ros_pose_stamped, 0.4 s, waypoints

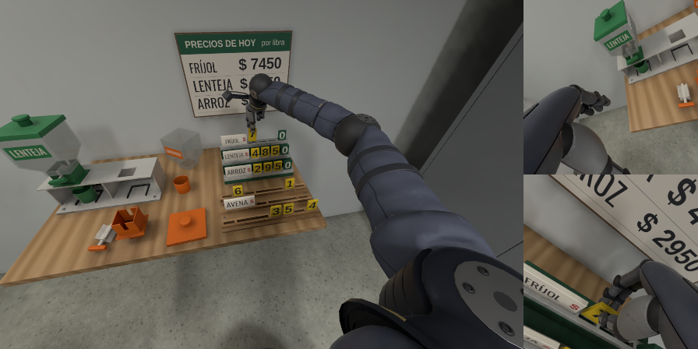R 750 -372 976, 3 -1 -100, 94 -33 3, 3, tips 15 38 124, 24 56 125, 6 56 126, -10 43 56, -22 42 51. L 498 354 1146, 0 0 -100, -100 0 0, 96, tips 15 12 123, 21 -106 124, 4 -106 125, -13 -107 122, -28 -104 102. Base. Head -31 41. Camera 123 -43 1347, 65 -39 -65, -51 -86 0
right_pose: {position: {x: 0.7498, y: -0.3724, z: 0.9763}, orientation: {x: 0.817, y: 0.577, z: 0.009, w: 0.010}}
right_gripper: {position: 0.0031}
right_thumb: {thumb_x: 0.0149, thumb_y: 0.0376, thumb_z: 0.1243}
right_index: {index_x: 0.0238, index_y: 0.0557, index_z: 0.1252}
right_middle: {middle_x: 0.0065, middle_y: 0.0556, middle_z: 0.1255}
right_ring: {ring_x: -0.0098, ring_y: 0.0429, ring_z: 0.0559}
right_little: {little_x: -0.0216, little_y: 0.0416, little_z: 0.0510}
left_pose: {position: {x: 0.4978, y: 0.3539, z: 1.1460}, orientation: {x: 0.707, y: -0.707, z: 0.000, w: 0.000}}
left_gripper: {position: 0.0960}
left_thumb: {thumb_x: 0.0150, thumb_y: 0.0120, thumb_z: 0.1231}
left_index: {index_x: 0.0211, index_y: -0.1056, index_z: 0.1242}
left_middle: {middle_x: 0.0040, middle_y: -0.1062, middle_z: 0.1253}
left_ring: {ring_x: -0.0126, ring_y: -0.1069, ring_z: 0.1215}
left_little: {little_x: -0.0281, little_y: -0.1044, little_z: 0.1022}
base: {forward: 0.0000, left: 0.0000, turn_left: 0.000}
head: {pan: -0.537, tilt: 0.713}

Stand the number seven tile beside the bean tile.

right_pose: {position: {x: 0.7487, y: -0.3721, z: 0.9700}, orientation: {x: 0.814, y: 0.580, z: -0.002, w: 0.019}}
right_gripper: {position: 0.0000}
right_thumb: {thumb_x: 0.0168, thumb_y: 0.0541, thumb_z: 0.1182}
right_index: {index_x: 0.0221, index_y: 0.0480, index_z: 0.1222}
right_middle: {middle_x: 0.0057, middle_y: 0.0478, middle_z: 0.1213}
right_ring: {ring_x: -0.0099, ring_y: 0.0423, ring_z: 0.0561}
right_little: {little_x: -0.0209, little_y: 0.0407, little_z: 0.0517}
left_pose: {position: {x: 0.4978, y: 0.3540, z: 1.1460}, orientation: {x: 0.707, y: -0.707, z: 0.000, w: 0.000}}
base: {forward: 0.0001, left: 0.0000, turn_left: 0.000}
